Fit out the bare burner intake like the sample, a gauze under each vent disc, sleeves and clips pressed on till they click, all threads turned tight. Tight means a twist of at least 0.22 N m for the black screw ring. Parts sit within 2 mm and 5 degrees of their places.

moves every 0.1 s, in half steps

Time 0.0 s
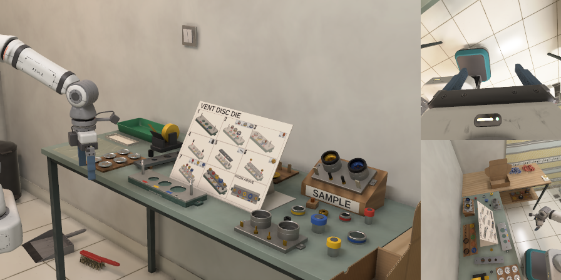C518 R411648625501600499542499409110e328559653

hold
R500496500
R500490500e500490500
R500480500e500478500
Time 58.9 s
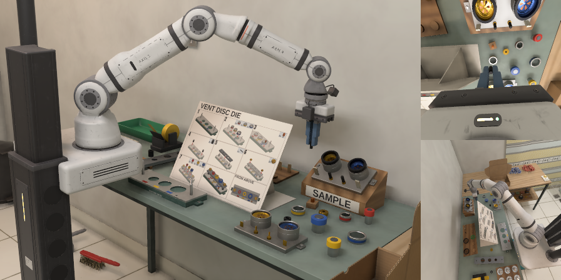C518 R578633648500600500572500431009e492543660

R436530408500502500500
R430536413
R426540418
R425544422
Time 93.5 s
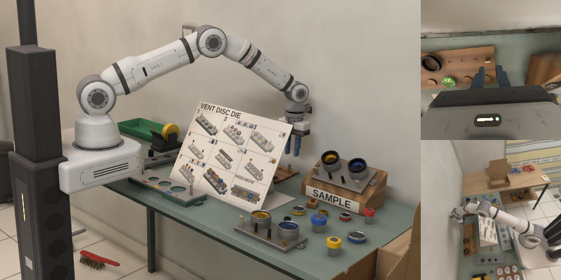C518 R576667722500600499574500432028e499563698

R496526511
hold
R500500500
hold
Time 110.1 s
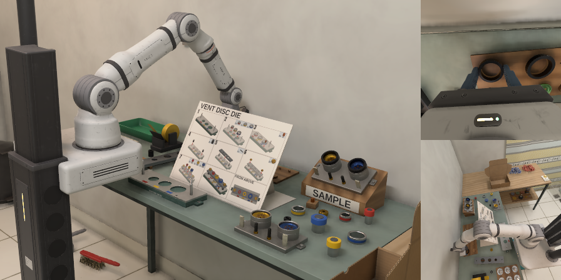C518 R522681773500600500574500433056e476554731

R503430482500492500500
R508414462500486500500
R513406446501480502500
R515410436501476502500
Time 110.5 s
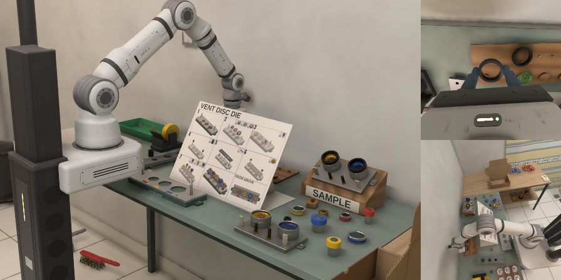C518 R523665766500600500580500440056e472542723

R516412431500474500500
R518414427497474500500
R517414425498476501500
R517416425500476500500
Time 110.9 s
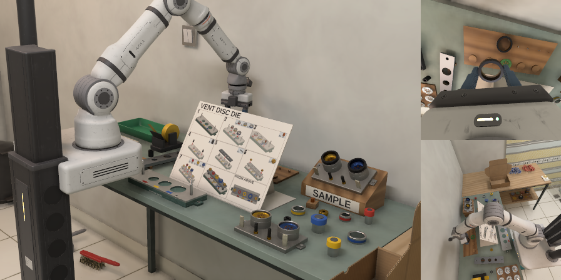C518 R527647751500600500590500455056e468529711

R517416425500474500500
R518418424500474500500
R517420422498476501500
R517422419498476501500
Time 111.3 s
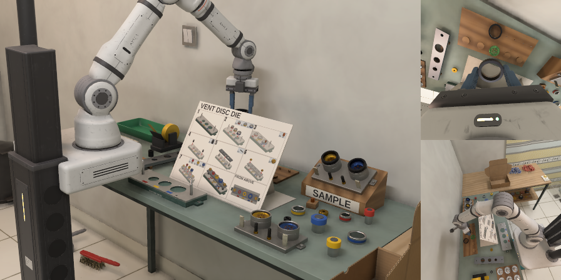C518 R530630736500600501596500472056e462520699

R515424416500474500500
R515428413500474500500
R513434408500474500500
R513442405500476500500
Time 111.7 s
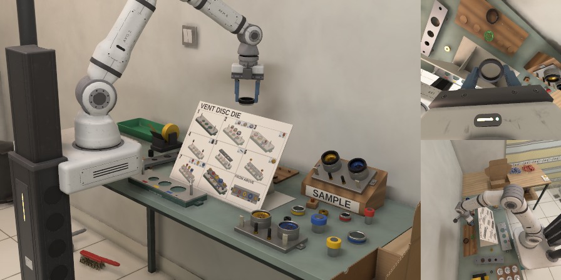C518 R533615718500600501600500491056e456514688

R508456398500476500500
R504470394499474498500
R501488389499474498500
R497502387498474501500
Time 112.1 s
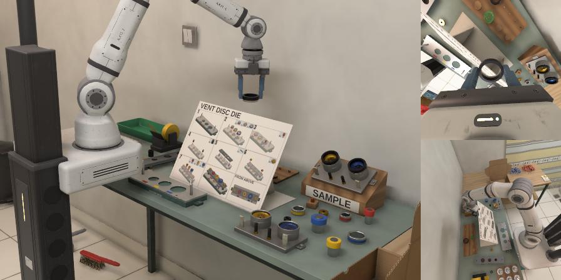C518 R534608696500600501600500509056e452510679

R498516389498476501500
R499530390500476500500
R500544398499474498500
R501554402499474498500
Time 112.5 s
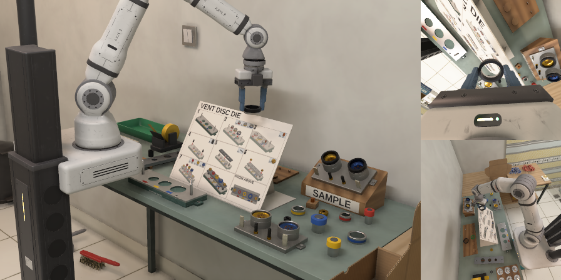C518 R534614673500600501596500527056e453511672

R504562407499474498500
R504568409500476500500
R505572411498476501500
R505572414500474500500
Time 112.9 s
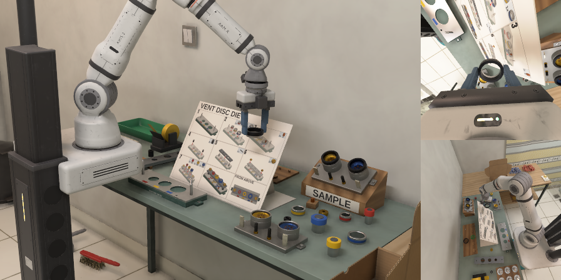C518 R535628654500600500590500543056e461515664

R506574415499474498500
R505574417499476498500
R505576417499476498500
R506578418500474500500
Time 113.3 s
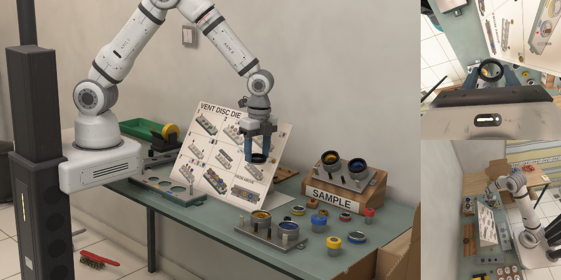C518 R536644637500600500581500559056e470523655

R507580420500474500500
R507580423500474500500
R505578424499476498500
R505576429499478498500
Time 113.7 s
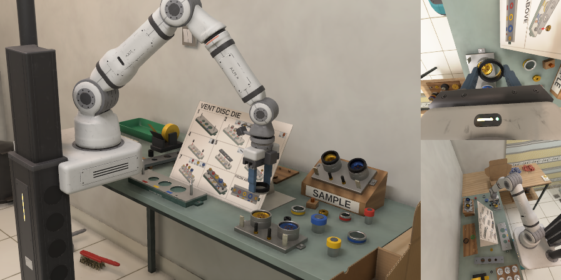C518 R538660620500600501568500573056e479534643

R504564451499484498500
R503550475499490498500
R501526492
R500508497500498500500
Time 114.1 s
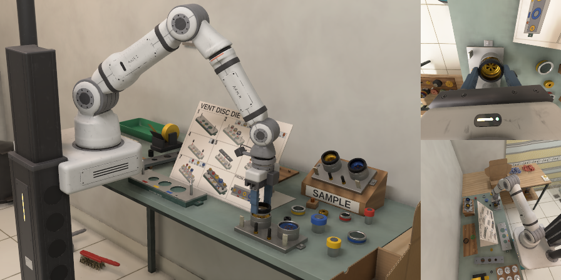C518 R538671613500600500562500578056e484542638

hold
hold
R501504502
R501508502
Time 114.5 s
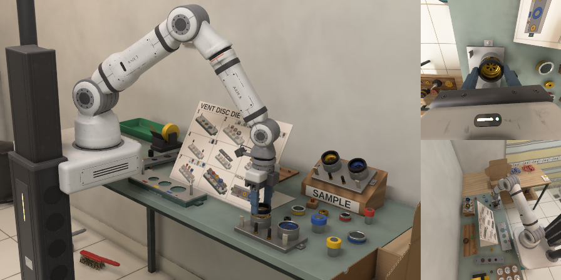C518 R538671613500600500562500579056e484542638

R498510501
R498508501
hold
R500502500
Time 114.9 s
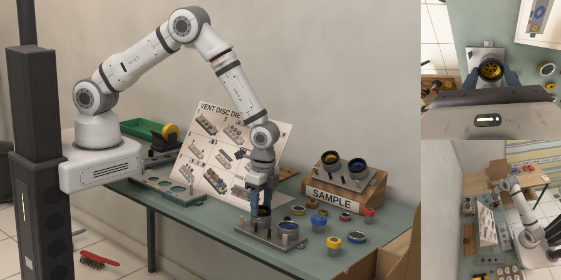C518 R538673613500600500562500579056e485543637

hold
hold
R500502500500546500500
R500502500500592500500
R500502500498616501500
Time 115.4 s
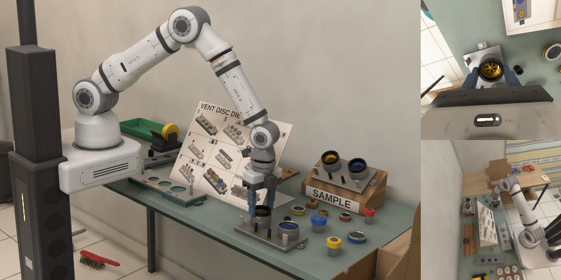C518 R538673613500600500588500548056e485543637

R500502500498618501500
R499502498498618501500
R499502498500616503500
R497502500500616503500
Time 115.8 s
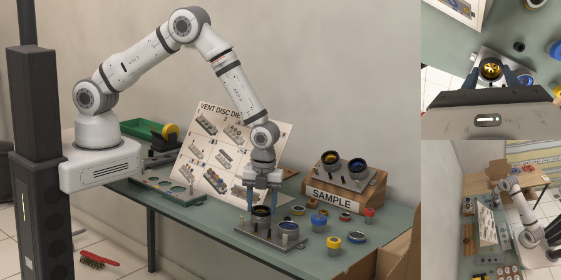C518 R539673613500600500595500468056e485543637

R497502500500618503500
R497502500500618503500
R496502501500616503500
R496502501500616503500
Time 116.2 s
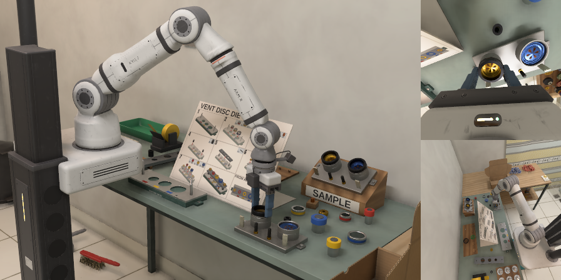C518 R539673613500600500540500408056e485543638

R496502501501618502500
R496500501501618502500
R494500502501618502500
R494500502500616503500
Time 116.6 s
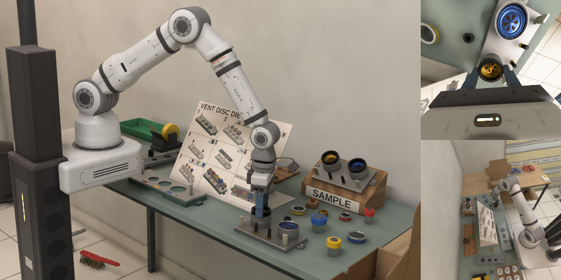C518 R539673613501600500459500409056e485543637

R495500504500616503500
R495500504501618502500
R495500504501618502500
R495500504501618502500
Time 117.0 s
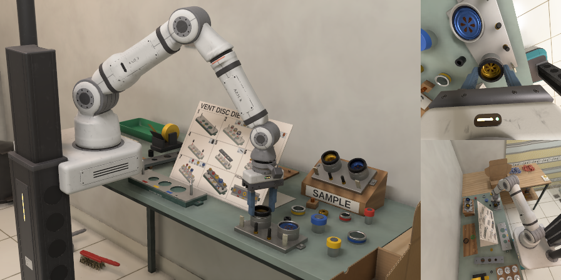C518 R539673613501600500405500468056e485543637

R497500505501618502500
R497500505501616502500
R497500505501616502500
R498500504501618502500
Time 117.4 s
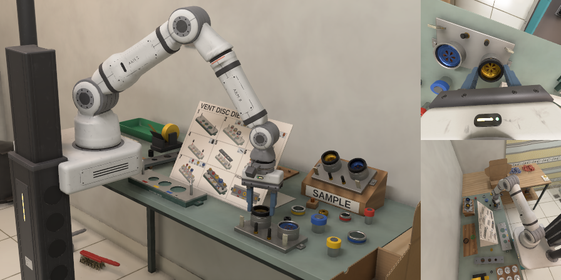C518 R538673613501600500412501548056e485543637

R499500506501618502500
R499500506501616502500
R501500504501616502500
R501500504501618502500
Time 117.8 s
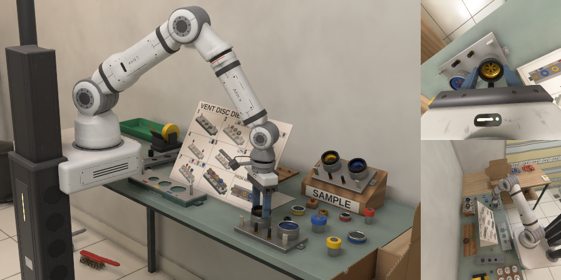C518 R538673613500600500476501597056e485543637

R500500503501610502510
R500500503501572502508
hold
hold
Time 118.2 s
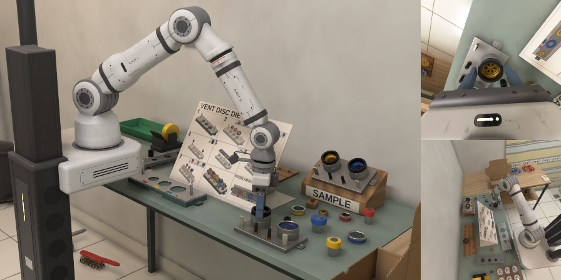C518 R538673613500600500518500598064e485543637

R500500500500492500500
R500500500500454500500
R500500500502412499500
R500500500502390499500
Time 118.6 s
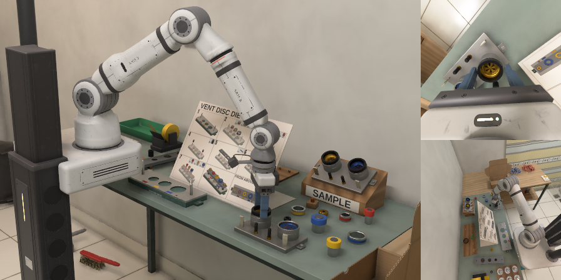C518 R538673613500600500478500597064e485543637

R500500500502384499500
R500498500500384500500
R500498500500384500500
R500500500500384500500
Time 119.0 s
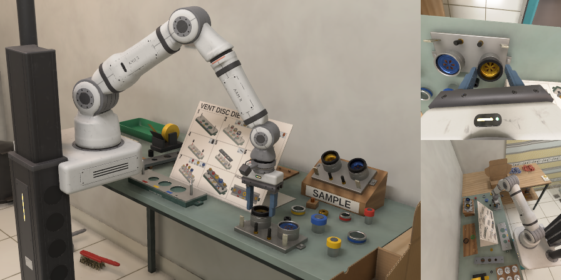C518 R538673613500600500413500550064e485543638

R500500500502384499500
R500500500502384499500
R500500500502384499500
R500500500500384500500
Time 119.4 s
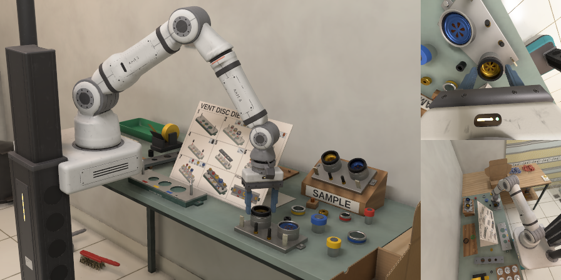C518 R538673613500600500405500470064e485543637

R500500500500384500500
R500498500500384500500
R500498500502384499500
R500500500502384499500
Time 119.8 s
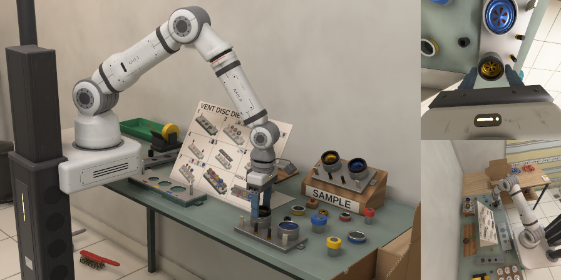C518 R538673613500600500458500409064e485543637

R500500500500384500500
R500500500500384500500
R500500500500384500500
R500500500500384500500
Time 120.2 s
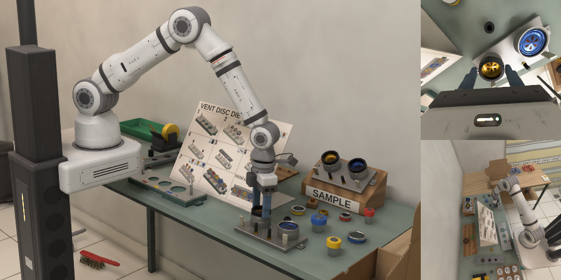C518 R538673613500600500538500408064e485543637

R500500500500384500500
R500500500502384499500
R500500500502384499500
R500500500500384500500
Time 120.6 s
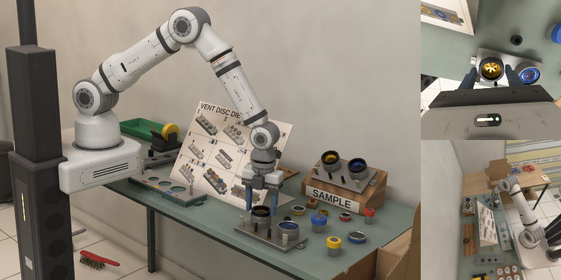C518 R538673613500600500594500466064e485543637

R500500500500384500500
R500500500502384499500
R499498498502384499500
R499498498500384500500
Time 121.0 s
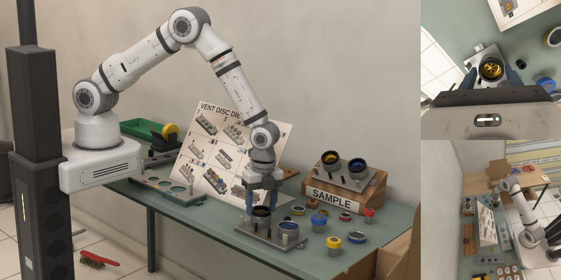C518 R538673613500600500589500546064e485543637

R500500500500390500500
R501500502500430500500
R500500500502472499500
hold
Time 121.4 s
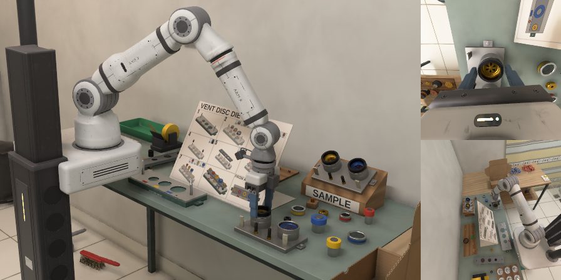C518 R538673613500600500562500578064e485543637

R500500500500500500488
R500500500
hold
hold
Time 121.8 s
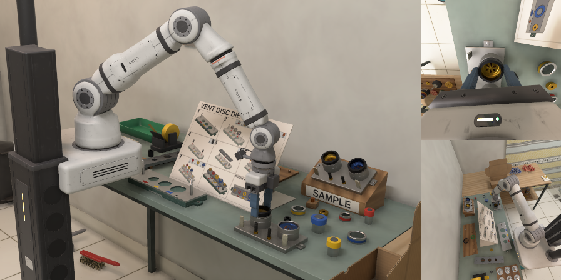C518 R538673613500600500562500578056e485543637

hold
hold
R500500500500546500500
R500500500500592500500
R500500500500614500500
